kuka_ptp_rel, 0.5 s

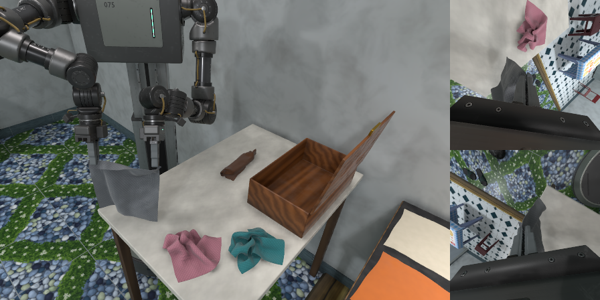R joints 91 10 -116 111 -70 -28 109, 492 -94 252, 35 0 -94, -93 14 -34, 3. L joints 15 1 -25 115 -26 -102 -42, 509 99 252, 50 0 -87, 87 -3 50, 2. Torso joints 947. Base. Camera 1259 246 822, -82 8 -57, 7 100 4

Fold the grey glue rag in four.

R: PTP_REL {A1 4.33, A2 0.66, A3 0.31, A4 2.35, A5 -0.78, A6 -0.36, A7 -5.07}
R: GRIP(0.0)
L: PTP_REL {A1 2.09, A2 1.21, A3 -1.92, A4 4.27, A5 -0.49, A6 -1.83, A7 4.13}
L: GRIP(4.4)
SET_torso({t1 -2.6})
